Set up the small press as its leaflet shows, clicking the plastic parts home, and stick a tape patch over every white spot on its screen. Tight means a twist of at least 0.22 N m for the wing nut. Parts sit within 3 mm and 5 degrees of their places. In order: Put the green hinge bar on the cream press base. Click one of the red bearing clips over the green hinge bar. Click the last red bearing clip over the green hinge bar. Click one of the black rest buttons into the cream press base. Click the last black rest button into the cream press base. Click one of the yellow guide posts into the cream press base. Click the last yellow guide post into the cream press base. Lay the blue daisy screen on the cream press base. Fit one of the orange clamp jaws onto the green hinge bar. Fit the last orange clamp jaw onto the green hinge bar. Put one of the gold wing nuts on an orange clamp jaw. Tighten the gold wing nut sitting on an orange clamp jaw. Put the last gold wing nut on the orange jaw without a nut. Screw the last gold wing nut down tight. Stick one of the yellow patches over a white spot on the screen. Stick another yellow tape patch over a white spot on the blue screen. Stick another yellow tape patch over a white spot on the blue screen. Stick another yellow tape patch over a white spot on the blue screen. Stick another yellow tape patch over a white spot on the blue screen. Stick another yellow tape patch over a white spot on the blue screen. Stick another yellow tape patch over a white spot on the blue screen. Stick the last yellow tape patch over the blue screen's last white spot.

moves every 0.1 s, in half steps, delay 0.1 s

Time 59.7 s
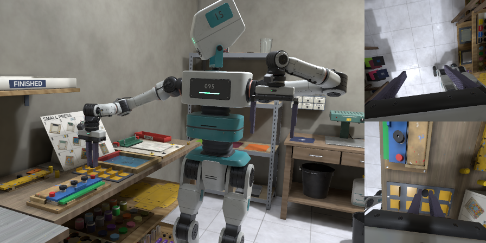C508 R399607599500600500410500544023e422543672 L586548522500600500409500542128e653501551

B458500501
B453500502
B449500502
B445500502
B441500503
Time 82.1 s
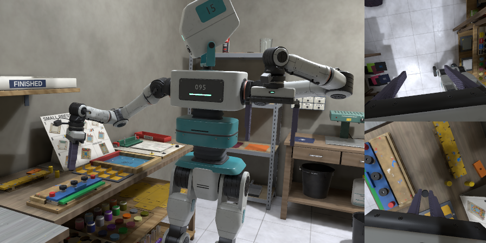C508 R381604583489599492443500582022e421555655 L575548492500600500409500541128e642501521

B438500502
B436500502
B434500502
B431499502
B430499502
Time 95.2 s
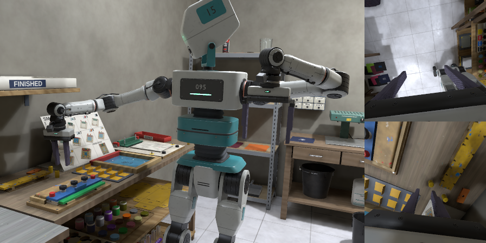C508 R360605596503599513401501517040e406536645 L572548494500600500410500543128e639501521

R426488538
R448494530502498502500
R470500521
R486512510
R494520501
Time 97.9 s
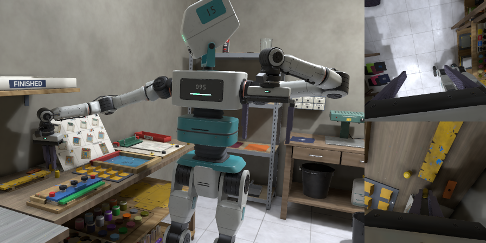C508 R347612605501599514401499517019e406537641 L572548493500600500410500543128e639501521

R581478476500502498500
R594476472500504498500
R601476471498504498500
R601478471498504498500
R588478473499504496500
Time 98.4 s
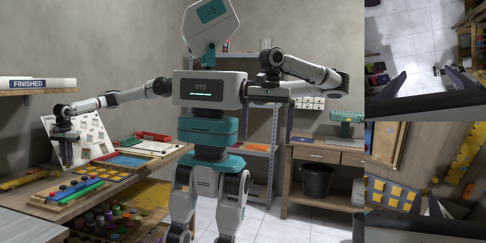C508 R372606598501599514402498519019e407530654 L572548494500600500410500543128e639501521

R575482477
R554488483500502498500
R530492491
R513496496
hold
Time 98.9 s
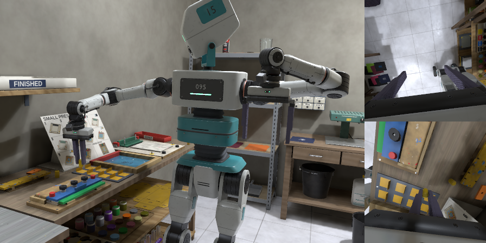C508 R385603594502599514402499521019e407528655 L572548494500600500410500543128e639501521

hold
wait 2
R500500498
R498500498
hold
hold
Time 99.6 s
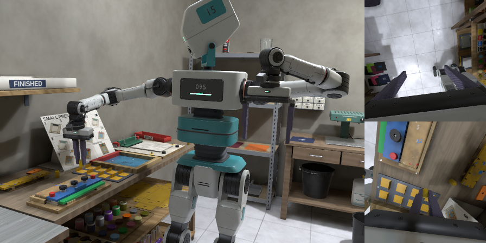C508 R385603594503599514402500521019e407529655 L572548493500600500410500543128e639501521

hold
hold
B495500500
B488500500
B482500501
B476500501
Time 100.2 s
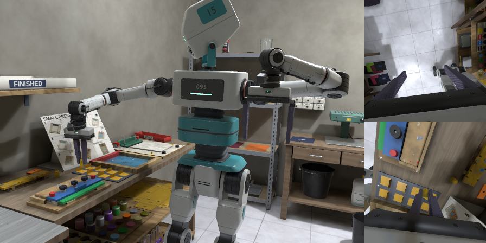C508 R387603598503599514402500521019e409529659 L574548498500600500410500543128e641501525

B471500501
B466500502
B460500502
B455500502
B451500502
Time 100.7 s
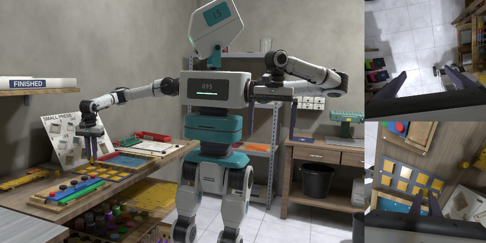C508 R395603613503599514402500520019e415529672 L582548514500600500410500543128e648501539

B447500502
B443500502
B439500503
B436500503
B434499503
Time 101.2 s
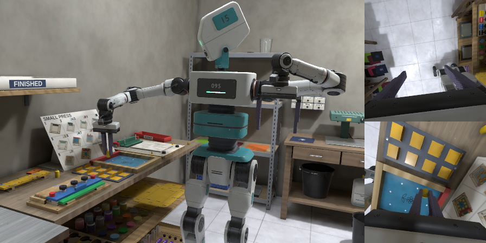C508 R410603643502599514402500519019e431529705 L598548546500600500409500542128e665501575

B432499503
B431500503
B430500503
B429500503
B428500503
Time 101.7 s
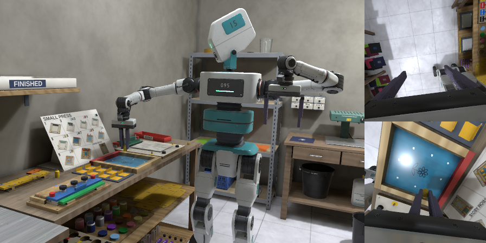C508 R426603677502599514402500518019e446529739 L616548582500600500409500541128e682501611

B429500503
B431500503
B432500503
B434500502
B436500502
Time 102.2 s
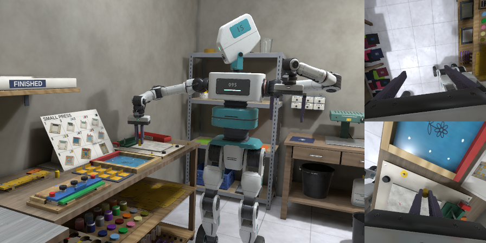C508 R442603711502599514401500517019e462529773 L633548618500600500408500540128e699501648

B439500503
B443500503
B446500502
B450499502
B455499502
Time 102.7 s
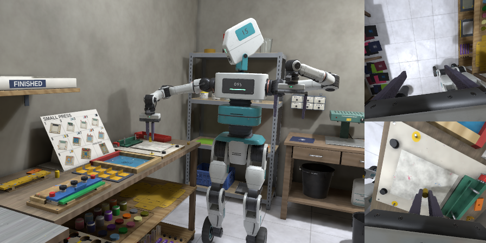C508 R455603739502599514401500516019e474529801 L646548648500600500408500539128e712501678

B460500502
B465500501
B471500501
B476500501
B482500501
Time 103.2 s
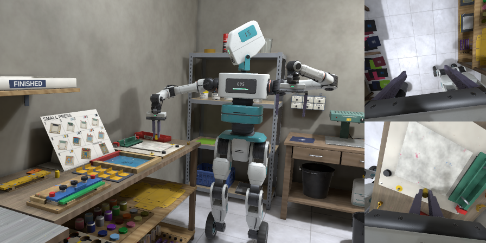C508 R462603754502599514401500515019e480528816 L653548664500600500408500538128e718501694

B488500501
B494500500
hold
hold
hold
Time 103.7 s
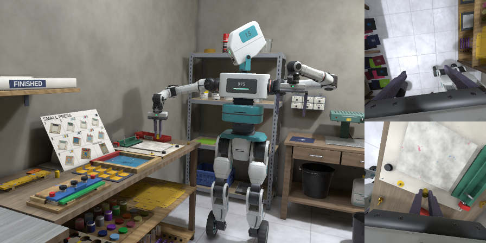C508 R463603758502599514401500515019e482529821 L655548668500600500408500538128e721501699

hold
hold
R506492499
R517484498
R538486496
R559496493
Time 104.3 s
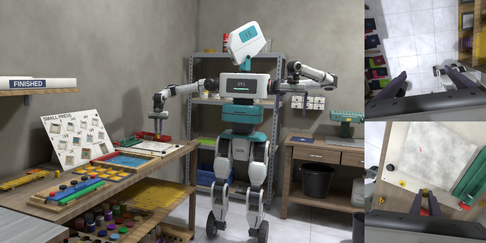C508 R466601758501599514401499515019e482527821 L655548668500600500408500538128e721501699

R578500489
R587502489500502498500
R574508491
R553516492
R530522497
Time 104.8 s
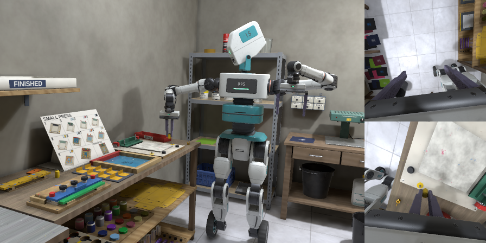C508 R486602755502599514401499516019e482531820 L655548668500600500408500538128e721501699

R511522498
R504514499
R500506500
hold
hold
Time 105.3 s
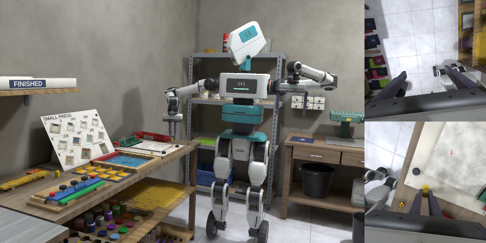C508 R489606755502599514401500516019e483533820 L655548668500600500408500538128e721501699

hold
hold
R500508502
R500518502
R500522500
R500520500
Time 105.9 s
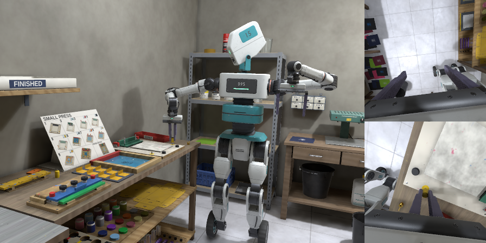C508 R489608755502599514401500516019e483534820 L655548668500600500408500538128e721501699

R500518500
R500516500
hold
R500504500
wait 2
R500510500
R500518500
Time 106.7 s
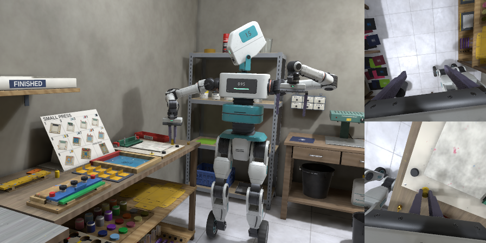C508 R489611755502599514401500516019e484536820 L655548668500600500408500538128e721501699

R500524500
R500530500
hold
R500526500
R500518500
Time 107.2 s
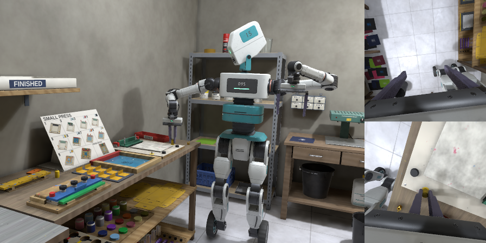C508 R489612755502599514401499516019e484536820 L656548669500600500408500538128e721501699

R500508500
R500502500
R500498500
R500496500
hold
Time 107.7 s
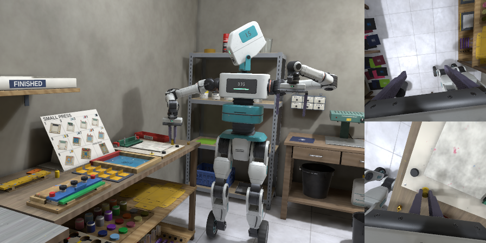C508 R489612755502599514401500516019e483535820 L655548668500600500408500538128e721501699

hold
R500498500500500498513
R500500500
hold
R500498500
R500494500
R500490498
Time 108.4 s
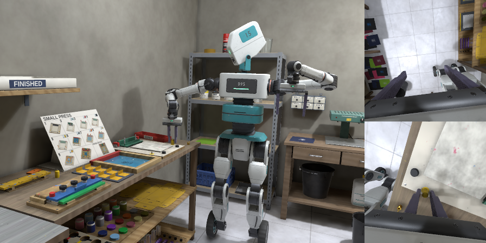C508 R489611755502599514401500516032e483535820 L655548668500600500408500538128e721501699

R499478494500502500500
R498468489500508502508
R493472478499522504500
R486482462497538505500
R480492446496554507500
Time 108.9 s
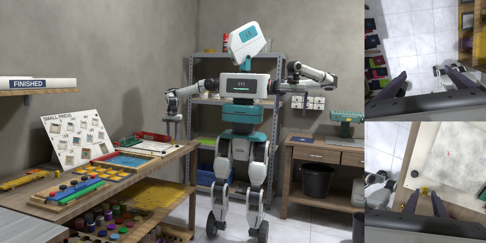C508 R487605751502599513404499528040e483538816 L655548668500600500408500538128e721501699

R473498438496566507500
R459500445494570509500
R437500461494568509500e507524471
R412500482494564507500
R394502498495558505500
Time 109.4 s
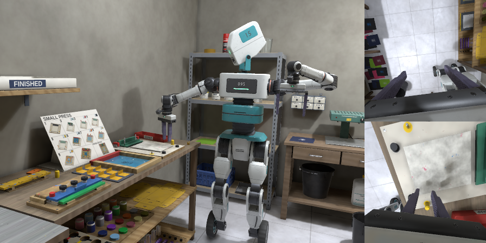C508 R475604738502600507439496579040e485546806 L655548668500600500408500538128e721501699

R386500506495556505500
R384500506495554505500
R386500506495552505500
R392500506495550505500
R408500505497542505500
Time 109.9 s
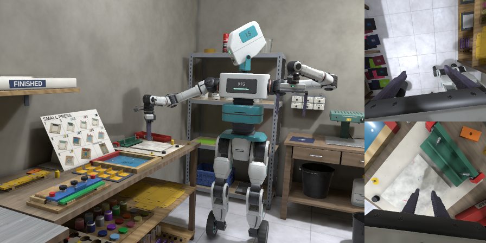C508 R444604739502600502489499599040e483543799 L655548668500600500408500538128e721501699

R431502505497532503500
R456508504499520504500
R479514501499508504500
R490510500500502502500
R496504501
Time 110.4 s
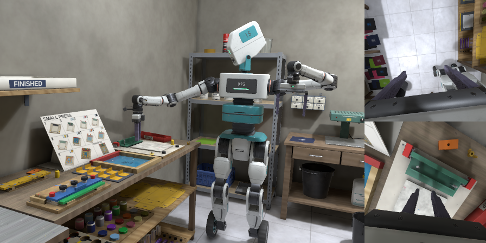C508 R431606740501600500511500599040e483542793 L655548668500600500408500538128e721501699

hold
hold
hold
B504500500
B510500500
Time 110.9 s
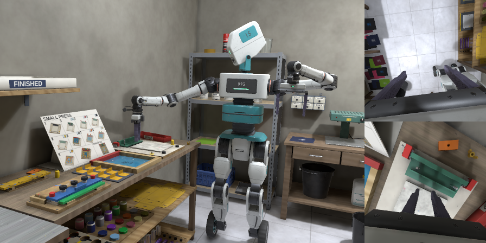C508 R430606740500600500511500599040e483542792 L655548668500600500408500538128e720501699

B516500499
B522500499
B528500499
B534500498
B540500498
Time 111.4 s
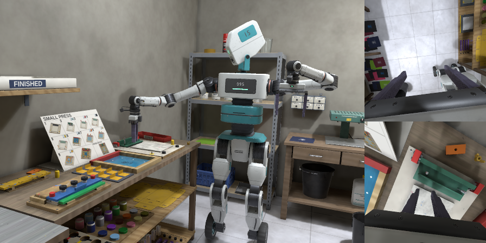C508 R426606731500600500511500599040e479542784 L651548659500600500408500538128e717501690

B546500498
B550500498
B554500498
B558500498
B562500497
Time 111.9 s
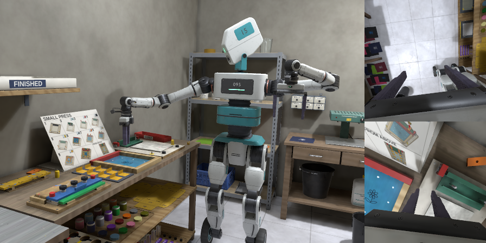C508 R414606706500600500512500599040e467542755 L639548632500600500408500539128e703501658

B565500497
B567499497
B569499497
B570500497
B570500497
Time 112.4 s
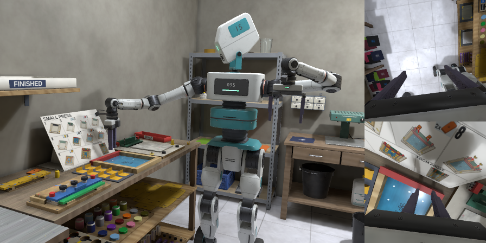C508 R399606673500600500513500599040e452542722 L622548597500600500408500540128e687501622

B570500497
B570500497
B569500497
B568500497
B565500497
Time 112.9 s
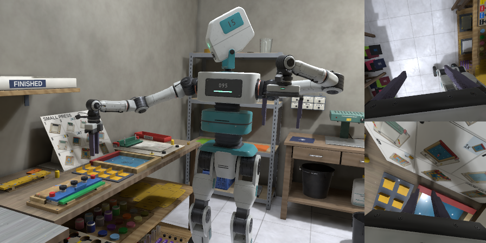C508 R382606640500600500514500599040e436542688 L605548560500600500409500541128e670501585

B562500497
B558500498
B554500498
B550499498
B546499498
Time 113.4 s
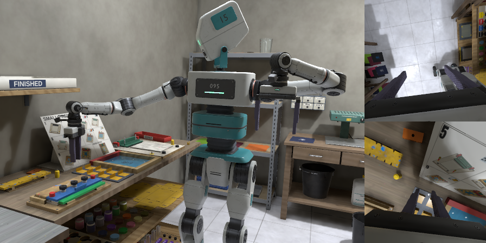C508 R368606611500600500515500599040e422542660 L590548530500600500409500542128e655501555

B541500498
B535500498
B529500499
B522500499
B516500499
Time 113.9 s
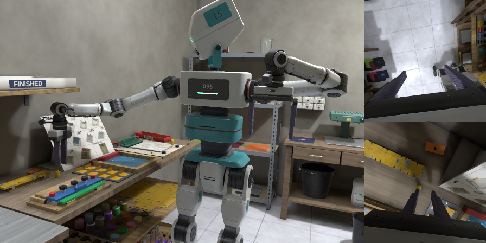C508 R360606595500600500516500599040e415542646 L581548513500600500410500543128e648501540

B510500500
hold
hold
hold
hold
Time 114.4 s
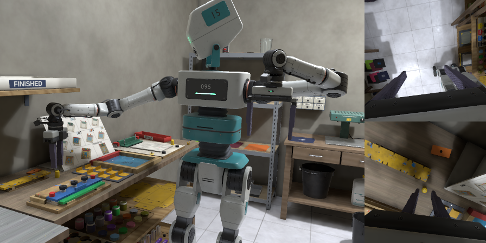C508 R358606591500600500516500599040e413542642 L579548509500600500410500543128e646501536

hold
hold
hold
R499514496
R499528494
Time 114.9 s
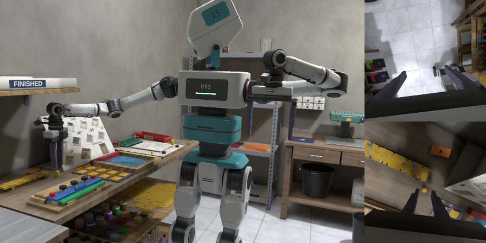C508 R358607591500600500516500599040e413542642 L579548508500600500410500543128e646501536

R499534494
R501534496
R500526498
R500518500500500502460
R500512500
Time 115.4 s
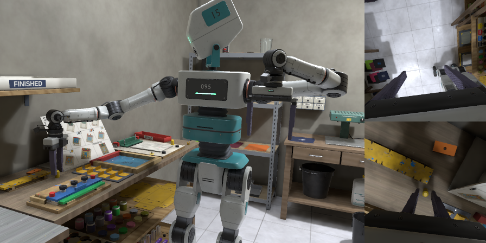C508 R358615590500600500516500599040e415544639 L579548508500600500410500543128e646501536

R500506500500500500500
hold
hold
R500502500
hold
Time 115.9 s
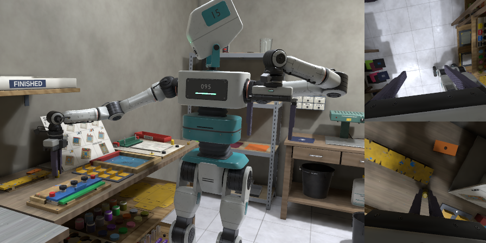C508 R358616590500600500516500599019e415545639 L579548508500600500410500543128e646501536

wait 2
R507486497
R519472493
R544468483500502500500
R566470473500504498500
R577470469500506498500
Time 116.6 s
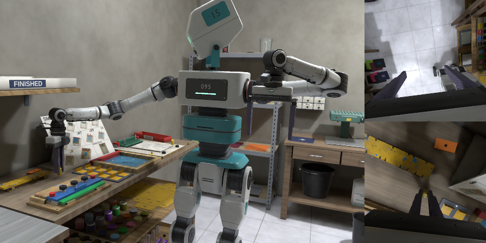C508 R365611587499600500517500599019e415546644 L579548508500600500410500543128e646501536

R575470469
R557478478500504498500
R535488486e505510497
R516496493
hold
